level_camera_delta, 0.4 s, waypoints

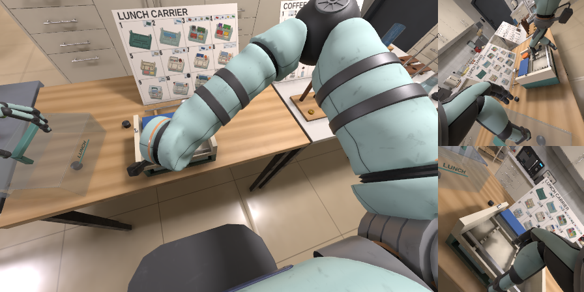R -99 403 225, 4 100 1, -32 0 95, 56, tips 13 -8 104, 13 85 105, 5 37 63. L -366 296 174, 0 100 0, -52 0 -85, 61, tips 13 -3 104, 18 -76 105, 3 -76 106. Base. Camera 508, 6 86 51, 100 -6 0

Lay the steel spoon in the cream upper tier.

R480488585499500501472t501521487i500481486m500500500 L500500500500500500499t500500500i500500500m500500500 B500500500
